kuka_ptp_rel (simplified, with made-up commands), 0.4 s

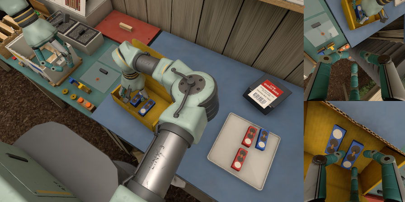R joints 91 2 -109 84 -111 85 154, 484 53 841, 0 0 -100, 14 99 0, 52, tips 0 -34 147, 29 17 146, -30 17 146. L joints 99 68 -83 122 -93 98 -61, 377 241 1041, -4 -42 -91, 8 -90 42, 34, tips 0 25 147, 21 -12 147, -22 -13 147. Torso joints 345. Base. Camera 208 -245 1524, 37 29 -88, 54 -84 -5

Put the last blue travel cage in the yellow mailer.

R: PTP_REL {A1 7.59, A2 8.86, A3 2.61, A4 12.77, A5 2.38, A6 4.08, A7 0.98}
R: GRIP(52.6)
L: PTP_REL {A1 0.02, A2 -0.08, A3 0.01, A4 0.03, A5 -0.02, A6 -0.01, A7 0.12}
L: GRIP(34.4)
